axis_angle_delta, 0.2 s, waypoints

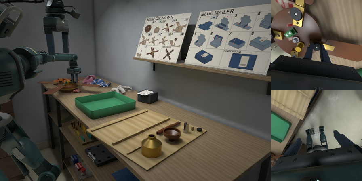R 405 -99 423, 0 0 -100, 0 -100 0, 110. L 94 794 95, 0 0 -100, 100 -7 0, 24. Base. Camera 759 -845 477, -7 96 -26, 100 8 1

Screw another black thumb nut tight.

right position: 0.0 0.0 0.0
left position: 0.0 0.0 0.0; rotation: -0.02 0.03 -1.00 3.0; gripper: 0.0
base: 0.0 0.0 0.0
